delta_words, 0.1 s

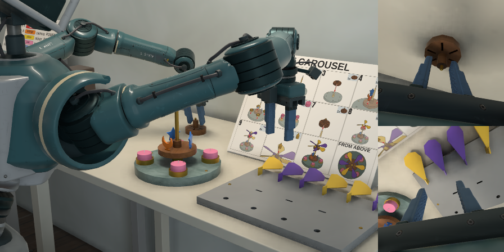R 203 379 1191, 0 100 0, 53 0 -85, 54. L 15 473 1621, 16 94 30, -87 -1 48, 32. Base. Camera 496, 0 29 96, 100 1 0

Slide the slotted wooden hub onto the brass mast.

R right 0 L down 5 tipaway 0 B500500500
